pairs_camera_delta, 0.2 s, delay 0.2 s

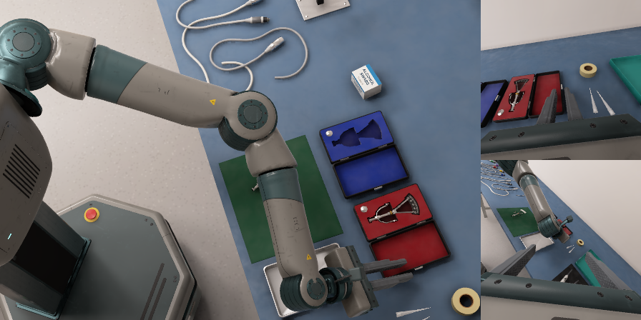R 75 359 1258, 61 -40 69, 79 29 -53, 128. L 332 228 1503, 83 -6 56, 33 86 -40, 20. Camera 2335, -11 -39 -92

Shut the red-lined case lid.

R: position x=+0 y=+0 z=+0 rotation rx=-0.1 ry=+0.0 rz=+0.0 | L: position x=+2 y=+4 z=+10
